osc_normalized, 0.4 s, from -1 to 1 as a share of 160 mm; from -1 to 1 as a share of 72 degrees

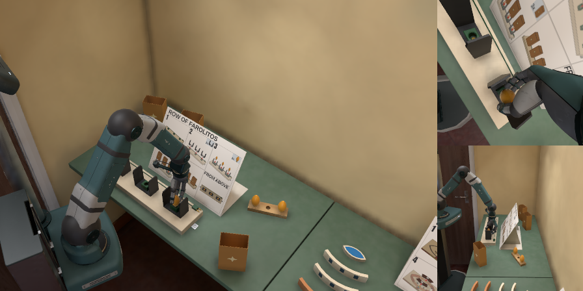R 427 153 90, -45 -40 -80, 60 53 -60, 38, tips 18 22 124, 26 75 125, 6 76 125. Base. Camera 43 -846 1451, 35 62 -70, 88 -48 2

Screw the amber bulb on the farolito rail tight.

[0.000, -0.001, 0.004, -0.001, -0.001, 0.017, 0.60, -0.013, 0.024, -0.005, -0.014, -0.030, -0.004, -0.001, -0.013, -0.004, 0.000, 0.000, 0.000]
